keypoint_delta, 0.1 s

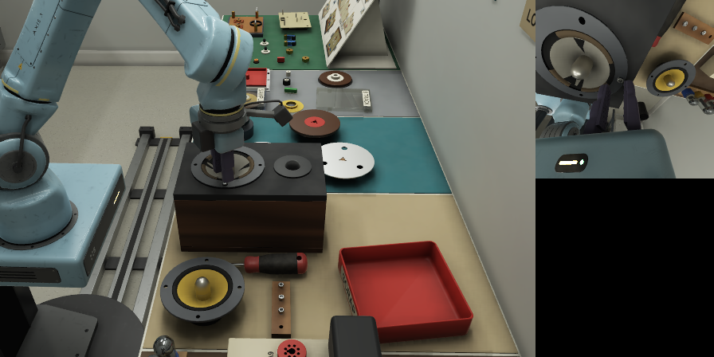R -67 484 667, 0 100 -1, 51 -1 -86, 20. Base. Camera 641, 0 60 80, 100 1 0

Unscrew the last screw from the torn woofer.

R501504500 B500500500
